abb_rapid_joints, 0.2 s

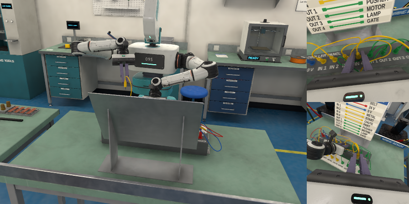R joints 107 39 -78 130 -110 80 69, 462 -43 292, 67 33 -66, 44 -90 0, 12. L joints 97 34 -110 113 -141 74 98, 588 140 101, 74 7 -67, 10 -100 0, 27. Torso joints 359. Base. Camera 1675 448 725, -89 -24 -39, -27 96 3
T_ROB_R: MoveAbsJ [107.0,39.4,-78.0,129.9,-109.8,79.6,68.8], vmax, fine, tool0;
T_ROB_R: g_MoveTo 12.4;
T_ROB_L: MoveAbsJ [97.2,33.8,-109.6,112.6,-140.6,74.1,98.5], vmax, fine, tool0;
T_ROB_L: g_MoveTo 27.3;
Set_torso [359.1];
Set_base [0.0,0.0,0.0];

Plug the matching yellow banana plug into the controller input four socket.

T_ROB_R: g_MoveTo 0.0;
T_ROB_L: MoveAbsJ [98.1,34.1,-108.6,112.4,-136.8,74.1,96.5], vmax, fine, tool0;
T_ROB_L: g_MoveTo 27.4;
Set_base [0.1,0.0,0.0];
